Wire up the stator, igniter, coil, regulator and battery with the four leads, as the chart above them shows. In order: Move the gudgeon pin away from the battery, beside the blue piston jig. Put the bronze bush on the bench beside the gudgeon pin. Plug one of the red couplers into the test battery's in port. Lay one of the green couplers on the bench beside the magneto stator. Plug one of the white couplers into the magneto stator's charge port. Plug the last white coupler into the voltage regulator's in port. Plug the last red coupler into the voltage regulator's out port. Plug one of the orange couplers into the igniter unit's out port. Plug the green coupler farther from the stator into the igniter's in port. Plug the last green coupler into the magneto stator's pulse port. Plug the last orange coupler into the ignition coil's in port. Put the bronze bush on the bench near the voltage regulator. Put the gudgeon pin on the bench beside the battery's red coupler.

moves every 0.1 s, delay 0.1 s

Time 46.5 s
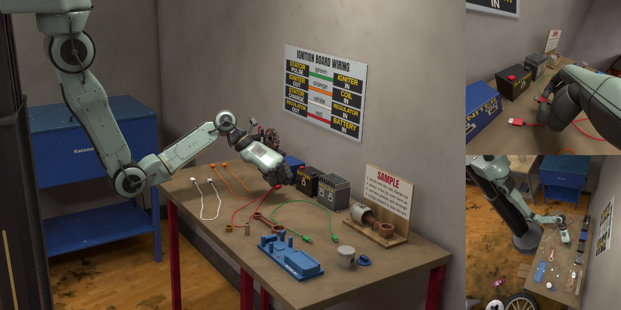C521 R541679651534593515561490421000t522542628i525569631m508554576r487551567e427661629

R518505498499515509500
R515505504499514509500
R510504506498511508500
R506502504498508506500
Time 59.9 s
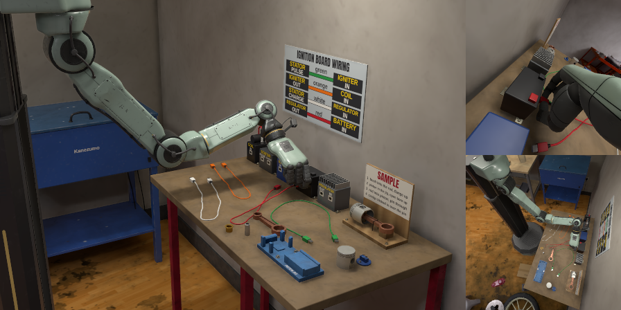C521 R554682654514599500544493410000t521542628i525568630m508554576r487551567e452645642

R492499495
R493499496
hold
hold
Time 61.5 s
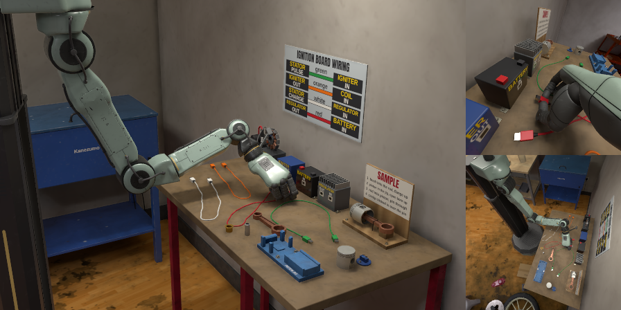C521 R545690649537591518548498412000t523542628i524568630m508554576r487551567e429660630

hold
Ri500501500
Rt500500499
Rt500498499i499502499
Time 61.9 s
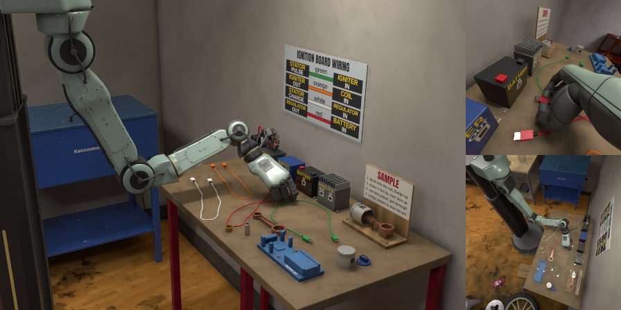C521 R545690649537591518548498412003t522540628i525570631m508554576r487551567e429660630

Ri500502499
hold
Ri500502500m500499502r500499502
Rt500500501m500499507r500498506
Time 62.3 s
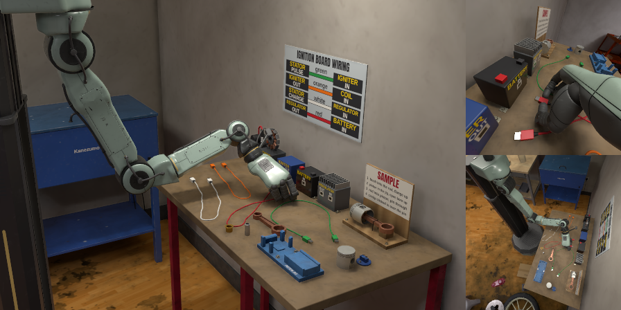C521 R545690649537591518548498412005t522538627i525572630m508553576r487551567e429660630

Rt500501501m500501508r500498509
Rt500501501i499501500m500500507r500498508
Rt500501501m500500507r500499506
hold
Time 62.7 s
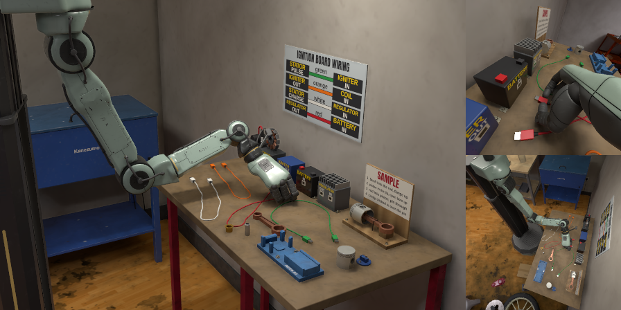C521 R545690649537591518548498412005t522539628i524574630m508553584r487548576e429660630

Rr500500502
R500501500500502500500
R500502500500504500500t500501500i500499500m500500501r500500501
Rt500504500i501495500
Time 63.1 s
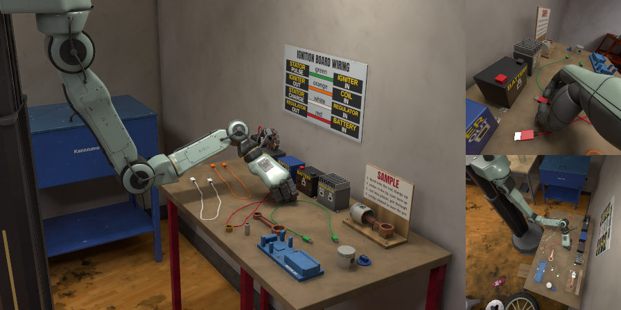C521 R545690649537591517546498411005t522539628i524574630m508553588r487548579e430660630

hold
Rt500504500i501495500
Rt500502498i500497498
Rt501511494i502490493m500500497r500501497
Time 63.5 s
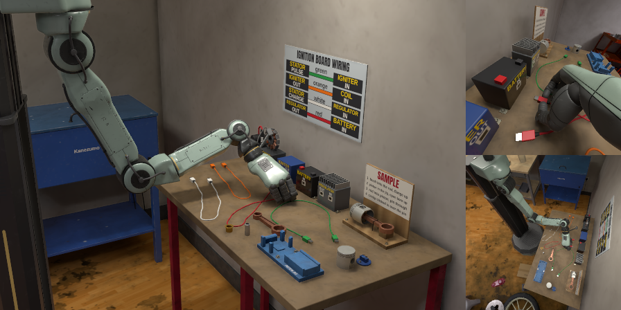C521 R545690649538591517545498411001t523541629i525570631m508553589r487548579e430660630

Rt502518490i503483489m500500496r500500496
hold
Rt502517492i502484491m500500496r500500497
Rt502512495i499488494m500500496r500500497
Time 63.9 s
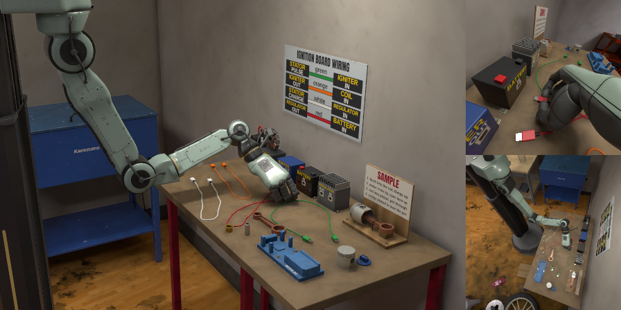C521 R545690649537591516545498411000t523543627i529569630m508553585r487548576e430660630

Rt502509496i499490495m500500496r500500497
Rt502512494i502488493m500500496r500501497
Rt502514493i501486491m500500496r500501497
R500500501t503517491i503483489r500501497
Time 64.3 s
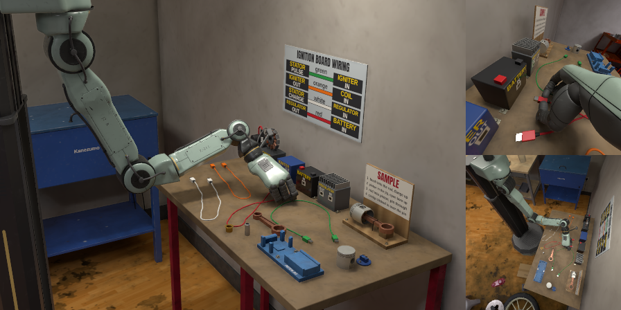C521 R545690649538591517545498411000t522543628i525570631m508553580r487549572e430660630

R500497500t503520489i504481488m500501497r500501497
R500492500t503519490
R502484501500502499500t503515492i503485491m500501497r500501498
R504478504500503499500t502510495i501489494m500501497r500501498
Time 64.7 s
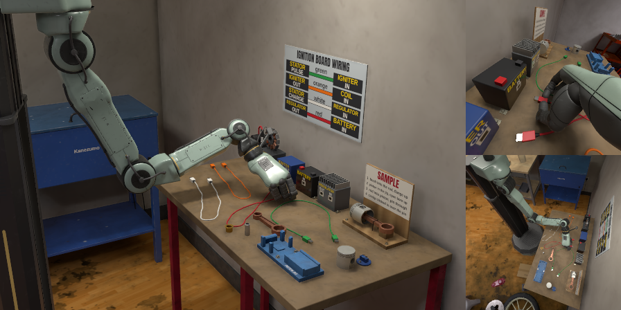C521 R545688649538591516544498410000t522543628i525570631m508554576r487550568e431659631

R509484507501503499500t502509496i502491495m500501498r500501498
R513494508501503499500
R510499506t502509496m500500501r500501500
hold
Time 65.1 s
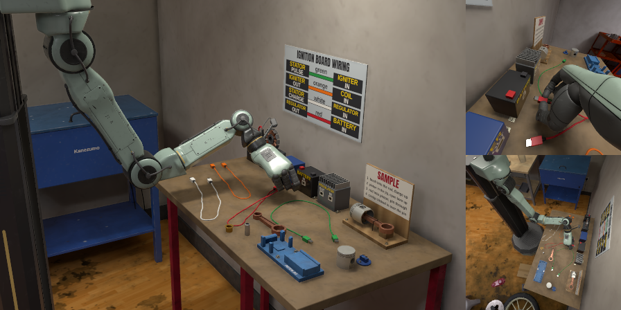C521 R549682652540590515540498409001t522543628i525570631m508555574r487552566e436657634

hold
hold
hold
R505500503
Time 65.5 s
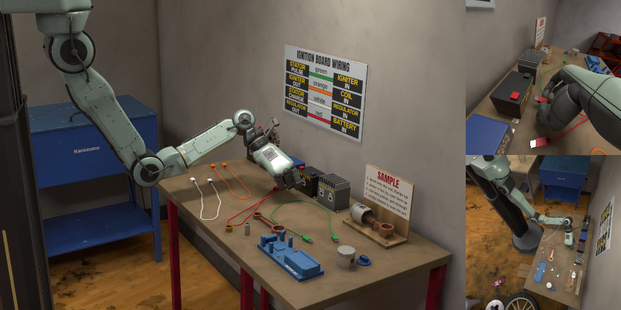C521 R549682652540590515540498409001t523543628i525570631m508555575r487552567e436657634

R509499506500501501500
R509499506
R506500504
R504500502
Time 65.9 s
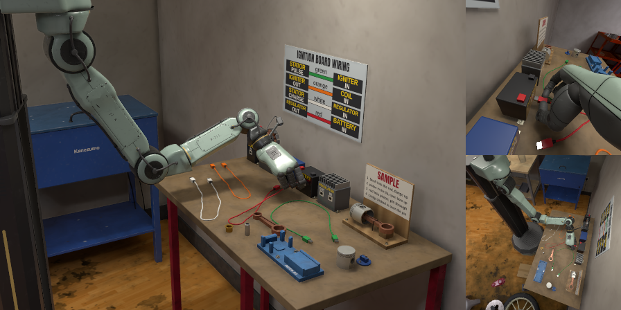C521 R553682654539591515539498408001t523543628i525570631m508555575r487552567e440654636

R503500502
hold
R502500501t502511495i501489493m500500501
Rt503513494i502487492
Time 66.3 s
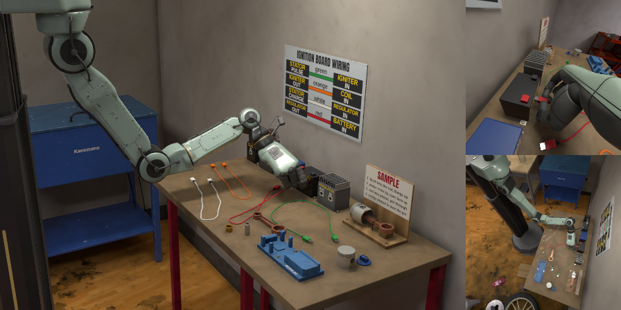C521 R553682655539591515539498408001t522543628i524570630m508554575r487552567e440654636

Rt504515493i503485491
Rt504518491i503482489
R503500502t504520489i501480487
R504501504i498480487
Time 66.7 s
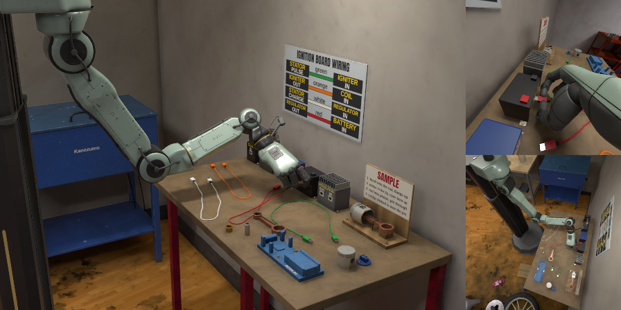C521 R554682655539591515539498408000t522544628i528570630m508555576r487552567e441654636

R505501503
R505500503
R504499503
R504500504
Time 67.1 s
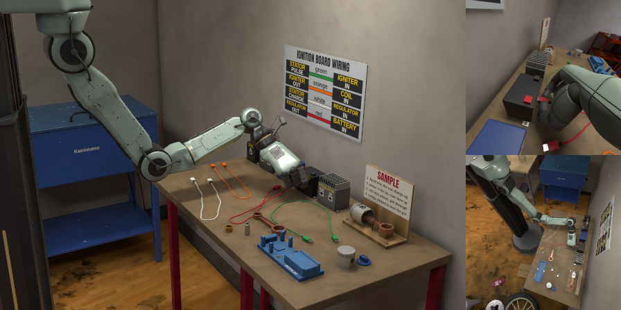C521 R555682656539591515539498408000t522543628i524570631m508555576r487552567e442653637

R504501505
R504501504
R504500504
hold
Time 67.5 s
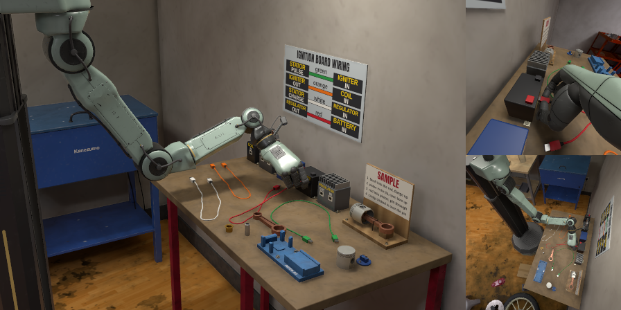C521 R555682656539591515539498408000t521544627i524570631m508555576r487552567e442653637

hold
R502500502t503510496i502489494
R500500500t500499500i500499500
Ri500501500
R500500500t500499500
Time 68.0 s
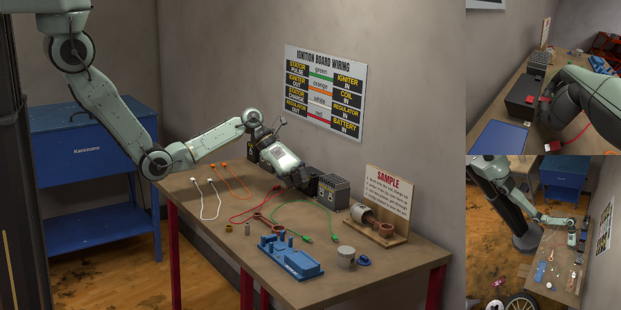C521 R555682656540591515539498408001t521543628i524571631m508555576r487552567e442653637

R495501497t500499500i500501500
R490502494i500501500
R487503493t500497500i499503500
R488502493
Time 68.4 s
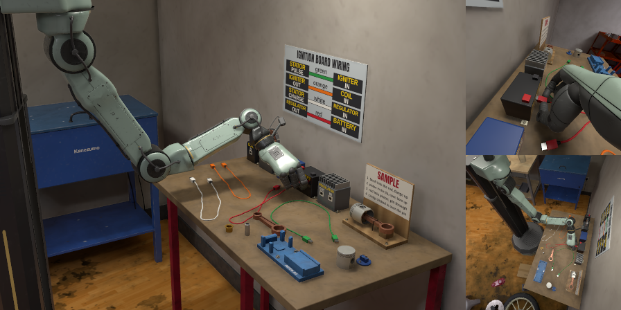C521 R552683654539591515540498408003t521541628i524573631m508555576r487552567e439655635

R492502495m500499503r500499503
Rt501502501i500497499m500498514r500496513
Rt502505501i501494499
Rt501505501
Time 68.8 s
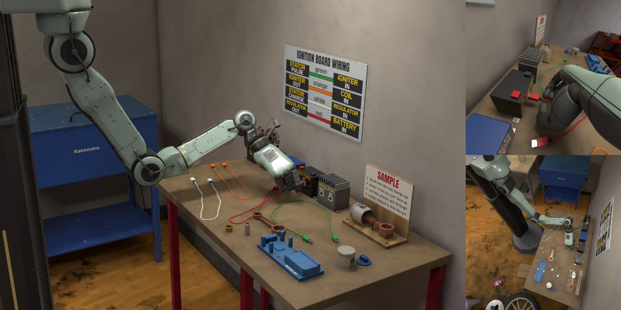C521 R550683653539591515540498408004t521540628i524573631m508552584r487549575e437656634

R501500500i501495500
R501500501t500502500i500495500
R501500501t500503500i500495500
R502500501t500504500i500495500
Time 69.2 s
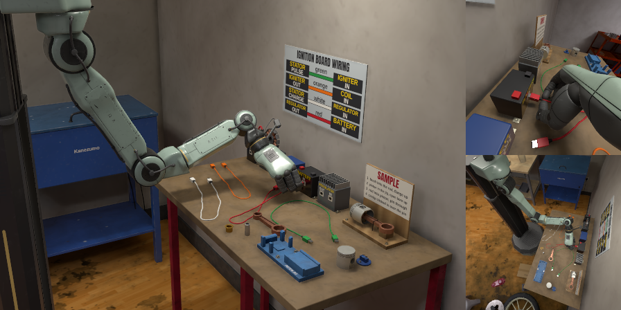C521 R550683653539591515540498408000t522545629i525567631m508552590r487548580e437656635

R504499503t500504500i500499500
R507499505t501504498i501495498m500500499
R508500506t503512493i503487492m500500497r500501497
R508500506t505520488i505479487m500499496r500500496
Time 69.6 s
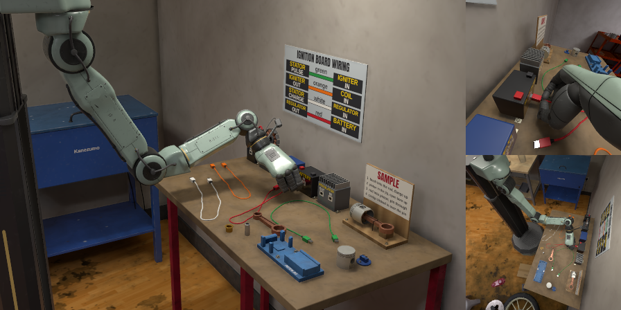C521 R551683654539591515539498408000t521546629i525566631m508553589r487548580e439655635

R508499508t505521487i505478485m500500496
R508500508m500500496r500500497
R506499507i505479486m500500496r500500497
R506499507m500500496r500500497
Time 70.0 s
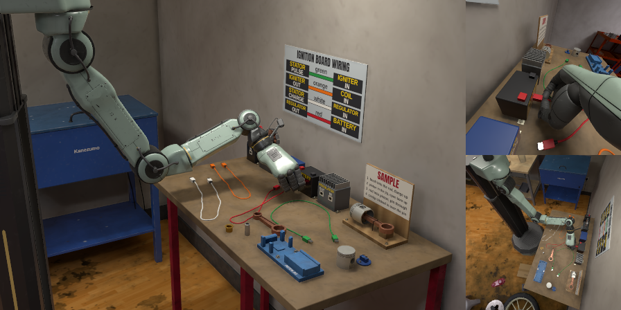C521 R552684654539591515539498408000t520548627i525565630m508552584r487549575e440655636

Rm500500496r500501497
Rm500500496r500501497
Rt505519489r500500497
R503499503t504512493i503486491m500500501r500499501
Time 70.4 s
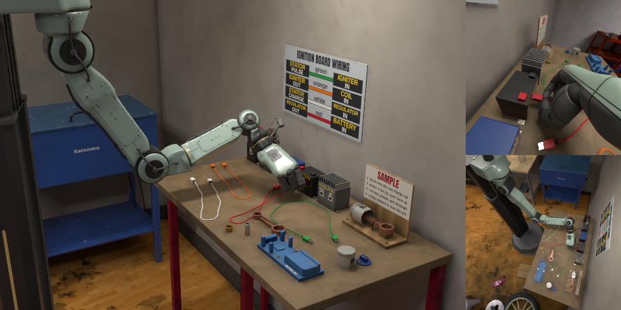C521 R552684654540591515538498408000t520548627i525566630m508552579r487549571e440655636

R501500500t503500499i501499498m500500507r500499506
R501500500t502491501i499508500r500500508
R500499500t501496502i499503501m499500508r500500507
R497495499t501494502i499505501m499500506
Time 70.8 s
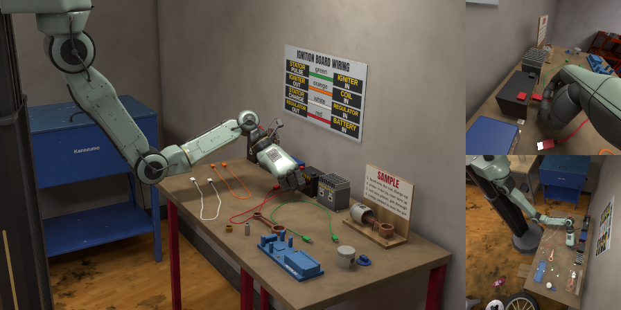C521 R552684654540591515539498408000t522544627i525570630m508552585r487548577e439655635

R493492496t500494501i499506500m500500503
R487486491t500491501i499508500m500501501
R481481488t500494500
R480482489
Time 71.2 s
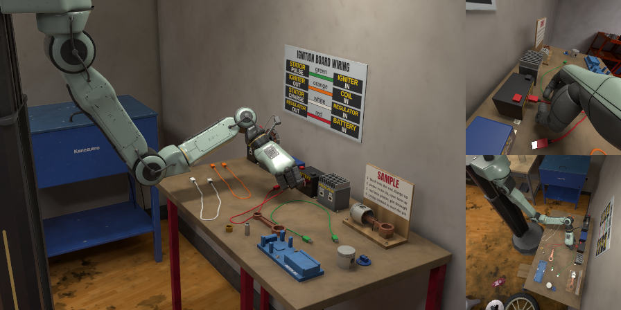C521 R548679651539591515540498408010t522536629i523577630m508552589r487548580e435657633

R483486491
R490492495
hold
R500500500
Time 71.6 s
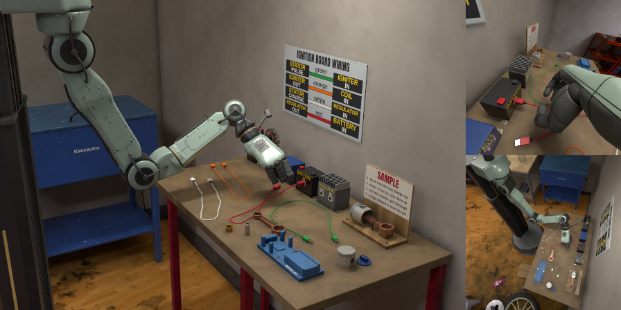C521 R542673648540591515540498408012t522534629i523579631m508553589r487548580e433659632

hold
R500500499t500498500i500501500
R502499495499497500500
R505497489498493500500i500501500
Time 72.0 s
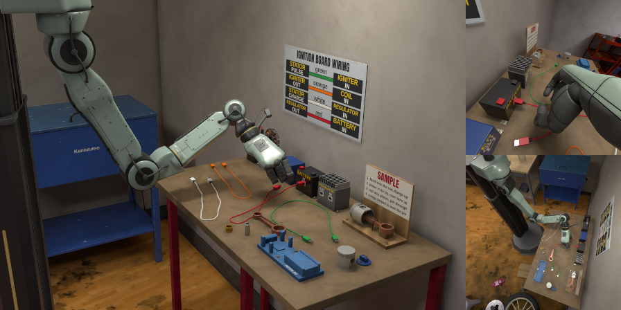C521 R542673647539591515541498409014t522533629i523579631m508553589r487548580e432659632

R509495479496489500500
R512494471493485499500
R513495469491485499500
R513496469490486500500
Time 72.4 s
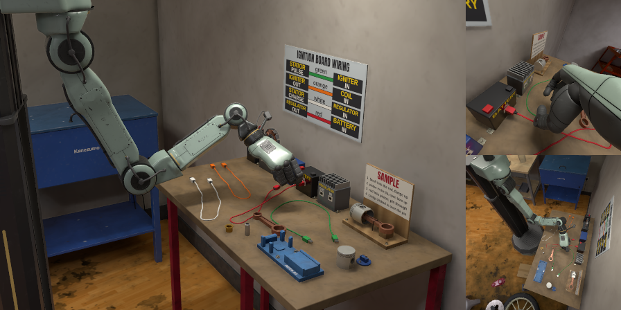C521 R547671636536592514559489420015t522533629i523580631m508553589r487548580e431660626

R513497471488487500500
R513498472487487501500
R512499473487488502500
R513499474486490502500
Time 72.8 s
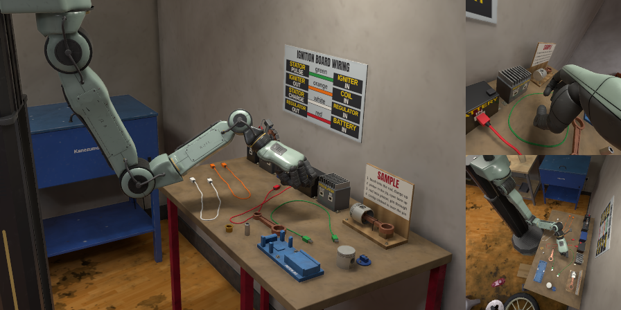C521 R552670623532595503574478436015t522533629i523580631m508553589r487548580e433660622

R513499475485490503500
R513498477486490504500
R513499477486491505500
R512500477486491505500
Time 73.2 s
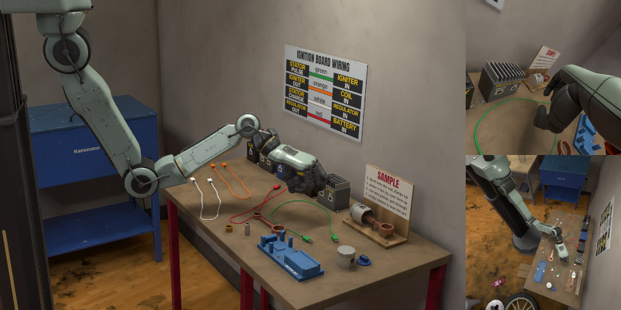C521 R558670610525596484585471456015t522533629i523580631m508553589r487548580e437658619

R512500477486491506500
R512500478486492507500
R512500479487491507500
R512500479487491507500
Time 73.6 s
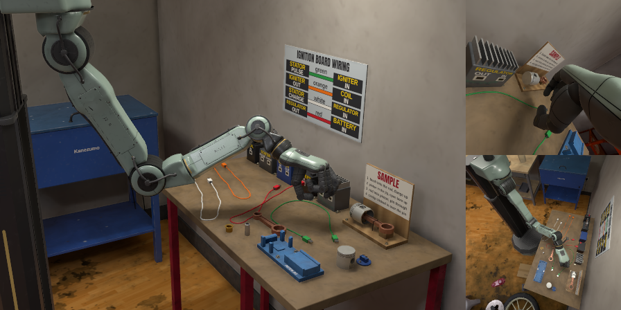C521 R563670601519594470592473473015t522533629i523580631m508553589r487548580e443656617

R511501478487491508500
R511502478488490509500
R510504479489490508500
R509506481489490508500
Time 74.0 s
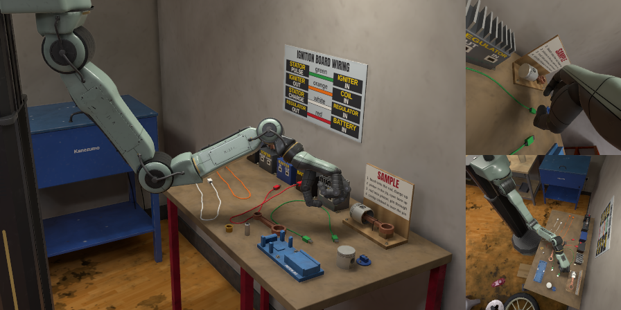C521 R567671590512589455598482491015t522533629i523580631m508553589r487548580e449652614

R507506484490490508500
R504506488492491507500
R502506492495493505500
R501505495497495503500
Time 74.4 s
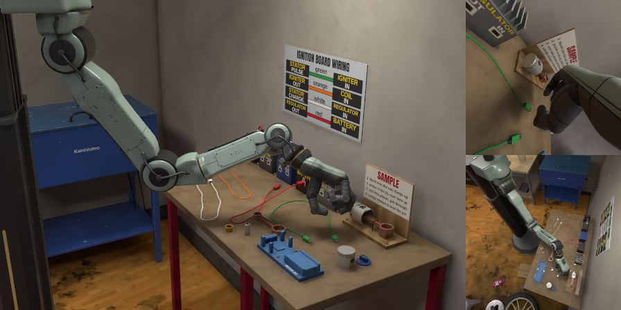C521 R569674584509584446600493506015t522533629i523580631m508553589r487548580e452650612

R500503498498497501500
hold
hold
R500499500
hold
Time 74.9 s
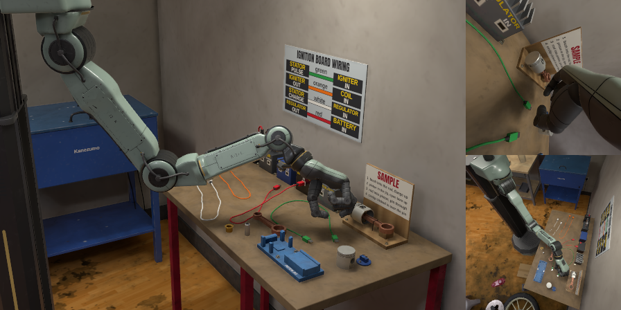C521 R569674584510583445599494509015t522533629i523580631m508553589r487548580e451651612

R500505499498500500500
R500514498493500499500
R500521497490500499500
R500522496489500499500
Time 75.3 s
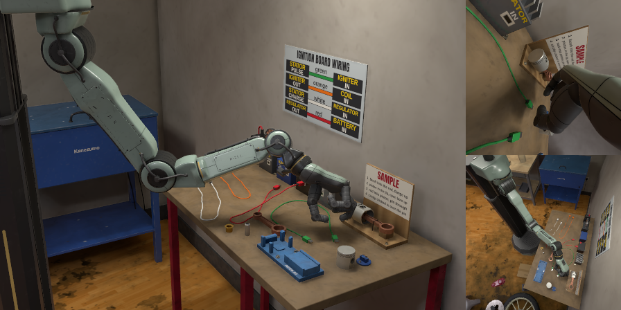C521 R569679582510578438599494509015t522533629i523580631m508553589r487548580e450652613

R500520495490500499500
R500517495494499499500
R501513495497499499500t500502500i500499500
R501510497t500504499i500496499r500500499
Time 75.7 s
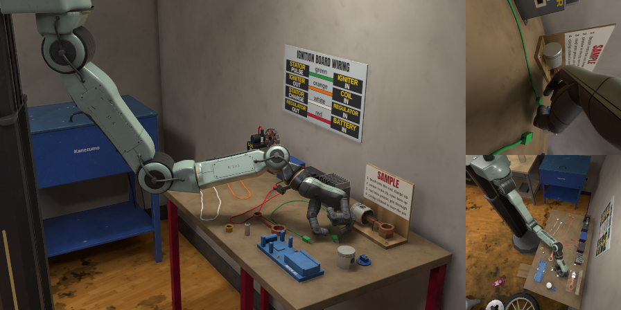C521 R570687580512571430599494510014t522533629i523580631m508553589r487548580e448653614

R500506499t500501500i500498500r500500501
Rt500501499i500498499r500500501
Rt501505499i501495498m500500497r500500498
Rt501509497i502491496m500500496r500500496
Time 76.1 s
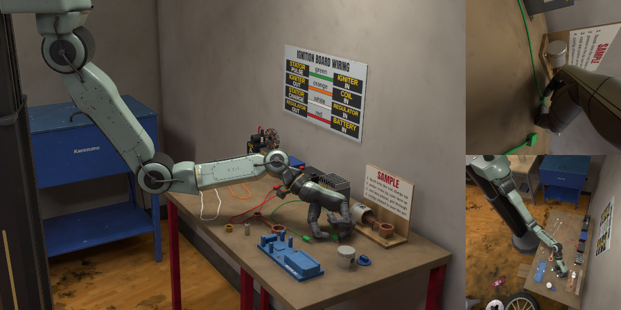C521 R570688579512570430599494510009t522536628i524576630m508553588r487548580e447653614

Rt502515494i503486493m500500496
R500500500t502518492i503483492m500500496r500500496
Rt502517492m500500496
Ri503484492m500500496r500500497
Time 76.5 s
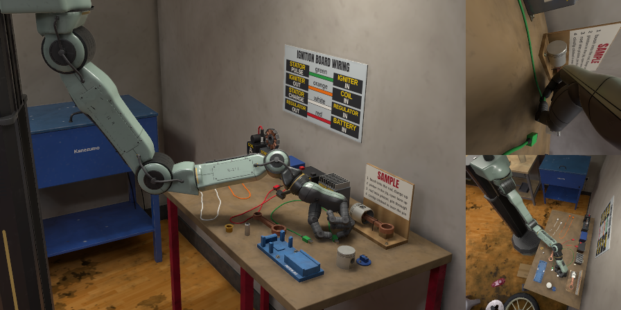C521 R570688579512570430599494511000t523542627i524571629m508553583r487548574e447653614

Rt502519490i504482490m500500496r500501497
Ri504480490m500500496r500501497
Rt502519489i504480489m500500497r500501497
Rm500501497r500501497
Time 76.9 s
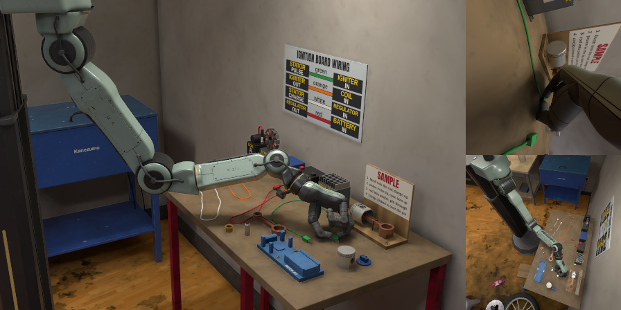C521 R570688580512570430599494511000t523543628i524570630m508553578r487549571e447653614

Rt502515492i503485492
R500501500t501505498i501495498m500500501r500500501
R500500500t500499500i499500500r500499502
R500501501500501500500i499501500
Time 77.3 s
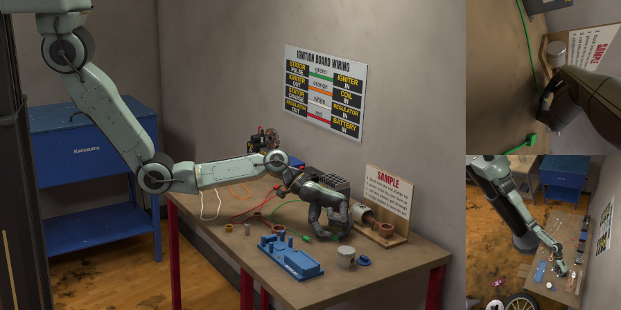C521 R570688580512571430599494511000t523542628i525570630m508553578r487550570e447653614

R499501501500502500500t500499500
R499501501t500499500i500501500
Rt500497500i500503500
Rt500495500i499505499
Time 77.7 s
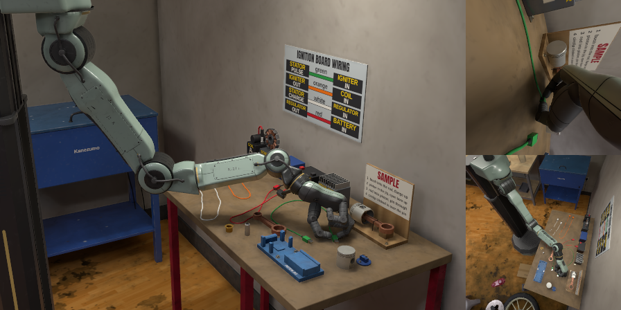C521 R570688580511571430599494509003t522541628i524573630m508553578r487549571e448653614

Rt500501501i500499500m500499512r500499509
Rt500504501i500496501
Rt500504501i500496501m500500509
Rt500504500i500495500
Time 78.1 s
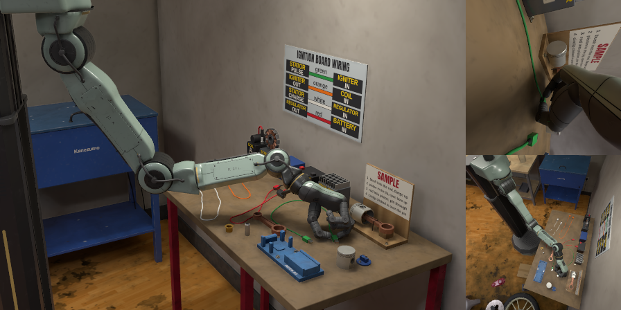C521 R569688580511571430599494509001t522542629i524572631m508552589r487548579e448653614

Rt501502498i501496498
Rt502511494i502489494m500500497r500501497
Rt503518490i504483489m500499496r500500496
Rt502513493i503487492
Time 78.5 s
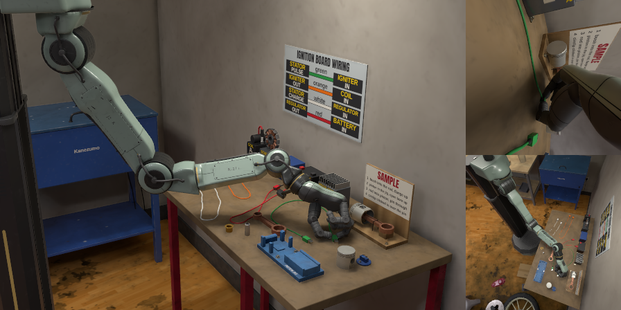C521 R570688580511571430599494509000t522543628i524571630m508552587r487549577e448653614

Rt501510496i502490495m500500496r500500497
Rt501509496m500500496r500500497
Rm500500496r500500497
Rm500500496r500501497
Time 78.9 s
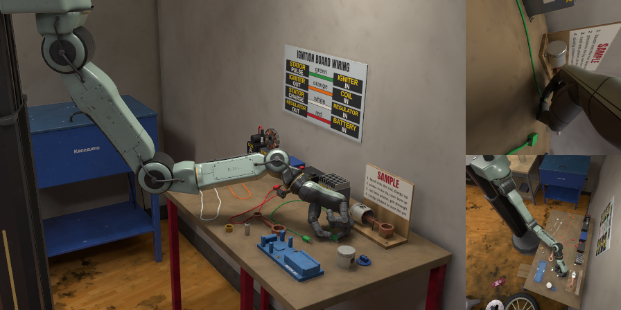C521 R570688580511571430599494509000t522543628i524571630m508552582r487548573e448653614

Rm500500496r500501497
hold
R500495500m500501497r500501497
R500490500500499500500
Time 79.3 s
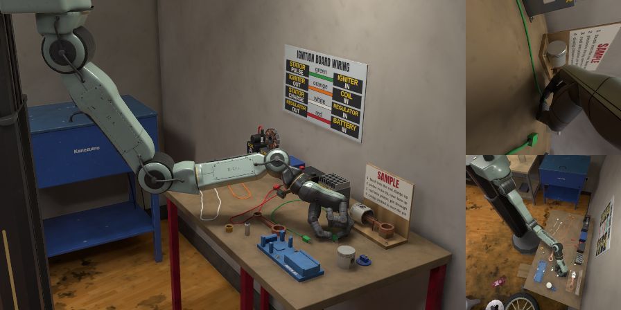C521 R569688580511570430599494509000t522543628i524571630m508552578r487550570e448653614

R500482501500496500500
R500474502500492500500m500501499r500501498
R499463507500487500500
R497455513500484500500t502511495i502488494m500501499r500501499
